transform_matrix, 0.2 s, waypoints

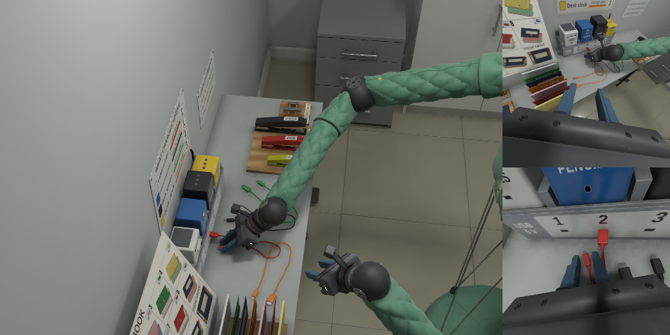R 966 121 18, 72 16 -68, 22 -97 1, 23. L 674 391 312, 58 -53 -62, -67 -74 0, 36. Base. Camera 676 1388 1724, 11 -68 -72, -99 -12 -3
right matrix: 0.658 0.224 0.719 0.966 0.155 -0.975 0.162 0.121 0.737 0.005 -0.676 0.018; gripper: 0.023
left matrix: 0.459 -0.670 0.584 0.674 -0.413 -0.742 -0.528 0.391 0.787 0.001 -0.617 0.312; gripper: 0.036
base: 0.000 0.000 0.000

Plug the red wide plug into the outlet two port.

right matrix: 0.658 0.224 0.719 0.967 0.155 -0.975 0.162 0.120 0.737 0.005 -0.676 0.017; gripper: 0.000
left matrix: 0.459 -0.670 0.584 0.674 -0.413 -0.742 -0.527 0.391 0.787 0.001 -0.618 0.312
